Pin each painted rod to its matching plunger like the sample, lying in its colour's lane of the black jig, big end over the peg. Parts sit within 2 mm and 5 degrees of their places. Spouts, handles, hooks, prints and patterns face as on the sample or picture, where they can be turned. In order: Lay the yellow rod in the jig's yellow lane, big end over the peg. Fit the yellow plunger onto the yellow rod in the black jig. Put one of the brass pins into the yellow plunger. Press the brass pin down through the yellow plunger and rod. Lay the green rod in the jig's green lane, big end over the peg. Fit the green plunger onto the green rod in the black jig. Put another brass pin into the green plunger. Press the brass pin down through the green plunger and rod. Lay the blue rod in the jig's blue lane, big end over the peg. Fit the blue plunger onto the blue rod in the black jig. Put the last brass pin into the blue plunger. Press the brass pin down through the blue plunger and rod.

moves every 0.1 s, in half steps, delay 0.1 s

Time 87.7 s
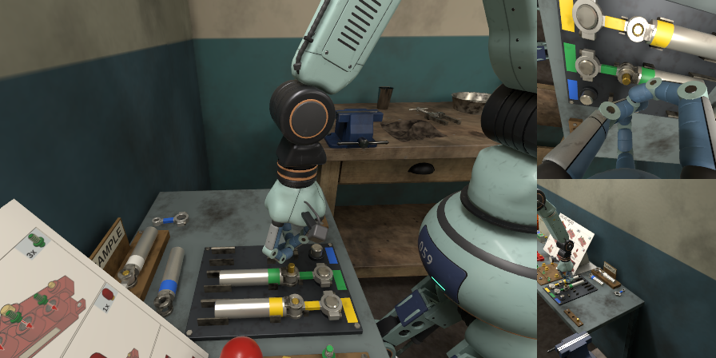C529 R513591345500600500404500527011t500509643i513507616m486507616e560456354

Rt500495501i503502497m498502497
Rt500496501i502501498m499501498
R500500500499500496500
R500502500499500490500i501501499
R496504503495500480500
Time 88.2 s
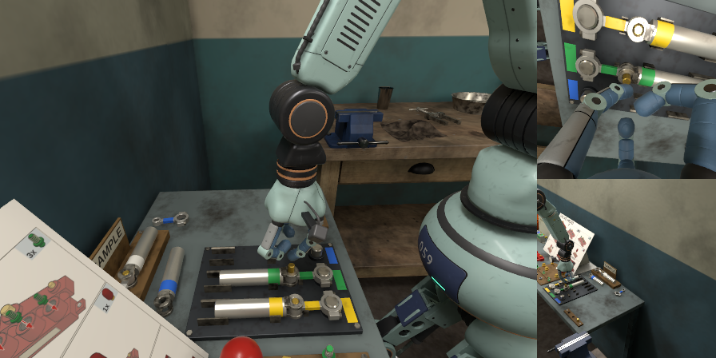C529 R514591345502600500404502527009t500500646i516509608m484509608e559456354

R494508503490500469500
R492510501489500463500
R494512501489500465500
R496514501492500473500
R498516500496500484500
